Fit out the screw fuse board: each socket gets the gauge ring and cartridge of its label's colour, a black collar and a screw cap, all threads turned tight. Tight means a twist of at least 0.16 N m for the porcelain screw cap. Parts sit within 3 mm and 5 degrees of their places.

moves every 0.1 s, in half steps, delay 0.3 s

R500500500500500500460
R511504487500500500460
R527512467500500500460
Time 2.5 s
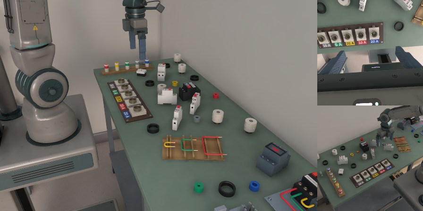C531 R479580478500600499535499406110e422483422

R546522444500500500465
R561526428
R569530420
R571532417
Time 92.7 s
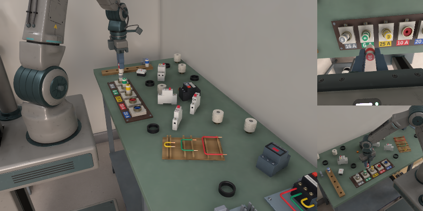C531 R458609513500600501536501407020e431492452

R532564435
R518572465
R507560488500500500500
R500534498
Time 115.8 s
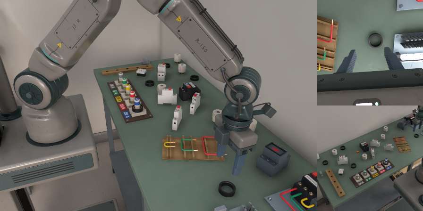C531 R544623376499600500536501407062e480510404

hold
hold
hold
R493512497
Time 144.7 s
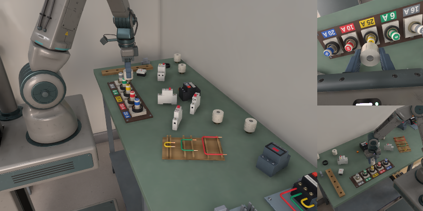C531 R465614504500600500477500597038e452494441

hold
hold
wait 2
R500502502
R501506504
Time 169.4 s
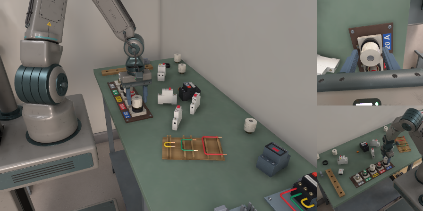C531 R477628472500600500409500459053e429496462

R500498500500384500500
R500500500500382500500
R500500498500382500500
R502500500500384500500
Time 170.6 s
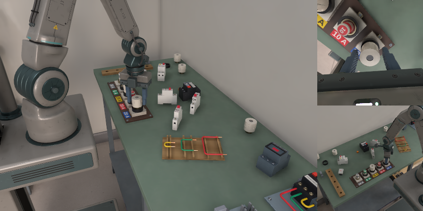C531 R476628472500600500598500480053e443492447

R500500500500384500500
R500500498500384500500
R500500498500386500500
R500500500500410500500e512502489
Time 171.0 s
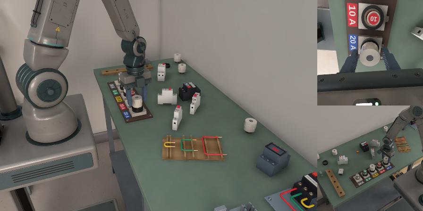C531 R476628473500600500581500559053e447492442

R500500500500444500480
R498500500500474500500
hold
hold
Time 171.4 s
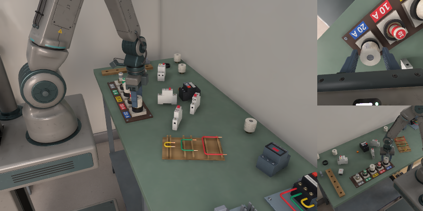C531 R477628472500600500517500599052e451492438

R500500500500504500500
R500500500500538500500
R500502500500580500500
R500502500500608500500
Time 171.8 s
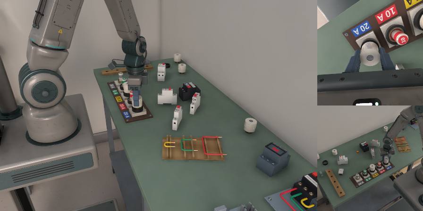C531 R476628473500600500505500600039e451492438

R500502500500614500500
R500502500500616500500
R500502500500616500500
R500502500500614500500
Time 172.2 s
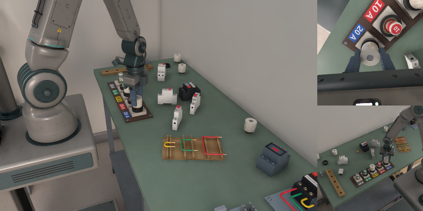C531 R476628472500600500550500587039e449492440

R500502500500614502500
R500502500500616502500
R500502500500616500500
R502502500500614500500e478504528
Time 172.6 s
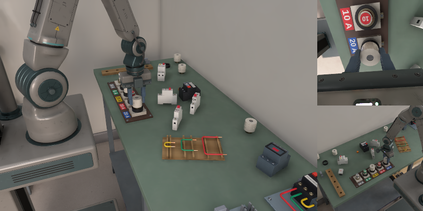C531 R476629472500600500597500524039e445492444

R502502501500614502500
R502502501500614502500
R502502501502614500500
R502502501502614500500
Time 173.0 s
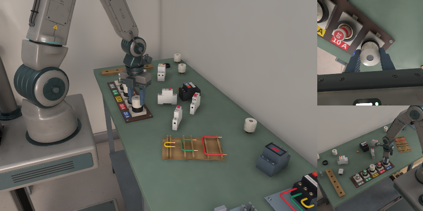C531 R476629472500600500584500445039e441492449

R502502500502616501500
R502502500502616501500
R502502500500614500500e477510532
R502502500500614500500
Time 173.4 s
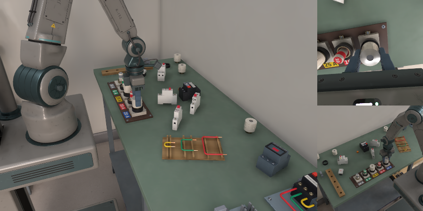C531 R476629472500600500518499402039e437493454

R502502500502614500500
R502504500502614500500
R502504500500614500500e471518536
R502504500500598500500
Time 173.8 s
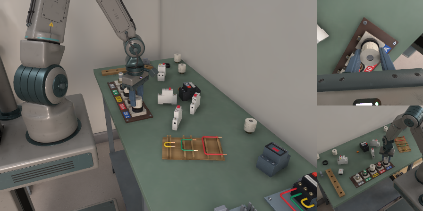C531 R476629472500600500440500420039e432495460

R502502500500578500500
R502502500500548500500
hold
hold
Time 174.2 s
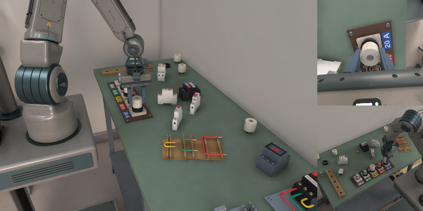C531 R476629472500600500401500484039e427498466

R502502500500500500514
hold
R500500500
R502478500
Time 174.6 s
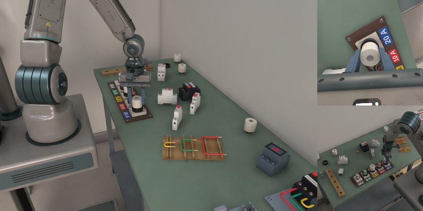C531 R476629472500600500400500505038e425498467

R510450498500494500504
R537438489500480500500
R567444478500462500500e521486475
R596466471500450500500e551500490
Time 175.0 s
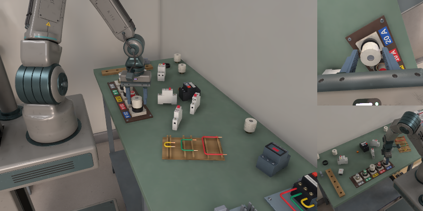C531 R477628472500600500400500505052e425498467

R608486470500444500500e572512501
R610498468500440500500e583522503
R612500468500440498500e584524501
R610500468500440498500e585526496
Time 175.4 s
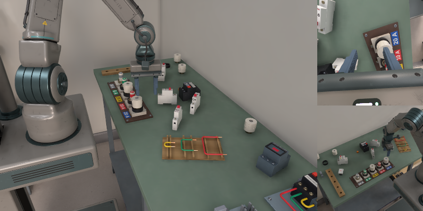C531 R489617469500600500402500482056e428495461

R610500468501440498500e585528492
R610500468502440500500e584530488
R612500468500440500500
R612500469500438498500
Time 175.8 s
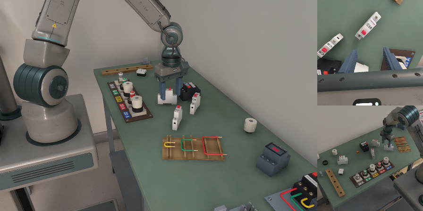C531 R512617462500600500418500443056e445500461

R610500470500438498500
R610498468501440498500
R610500468500440498500
R610500468500440498500
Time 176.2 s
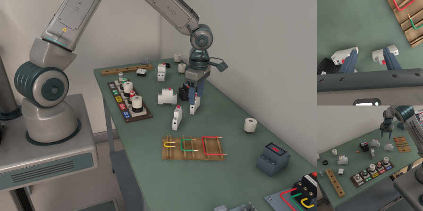C531 R534617456499600500449499414056e463507458

R610500468500440498500
R610500468502440500500
R608500468502442500500
R585508476500454498500
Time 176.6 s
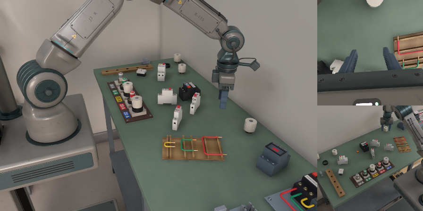C531 R557617449500600500490500400056e479517452

R556518485500470498500
R526518496500486498500
hold
hold
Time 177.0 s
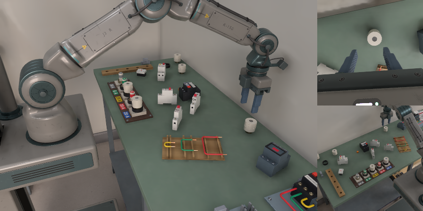C531 R578617442499600500529500404056e494531443

hold
R497514497
R494526491
R494532493
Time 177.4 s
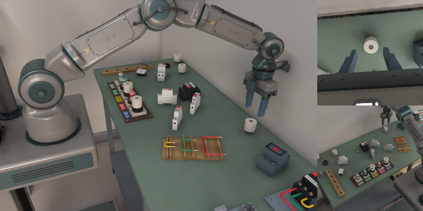C531 R581620442500600500535500406056e497535441

R497528497
hold
R500506500
hold
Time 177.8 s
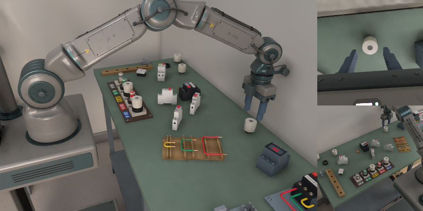C531 R580624441500600500535500406056e497536441

hold
R500522500
R500544500
R500552500
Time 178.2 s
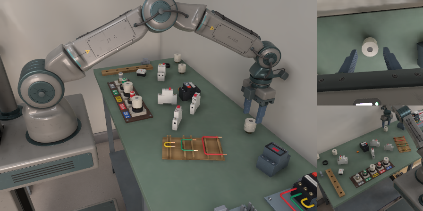C531 R580626441500600500535500406056e497537441

R502540500e507522504
R500520498e503512505
Re501504504
R500500500
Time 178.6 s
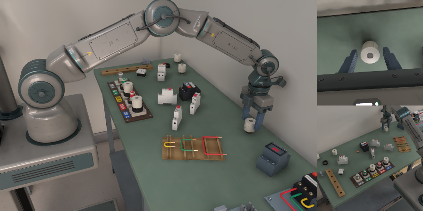C531 R580634441500600500535500406056e499540442

R500500500500500500460
R500500500500500500460
R500500500500500500460
R500500500500500500490
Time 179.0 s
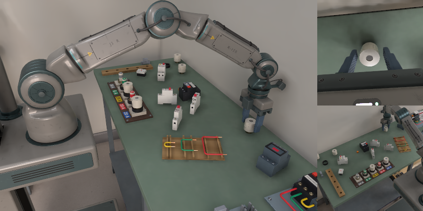C531 R580636441500600500535500406056e499541442

R500500500500500500490
R500500500500500500490
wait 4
R498470500
R498440500500498500500
R493408504502494500500
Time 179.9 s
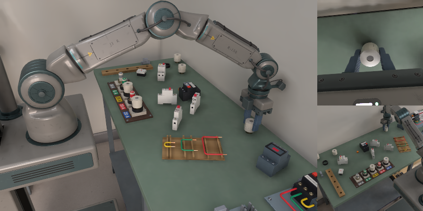C531 R580636441500600500535500406039e499542442

R481400508500486500500
R455408519500466500500
R427432532500446500500
R408462538500430500500
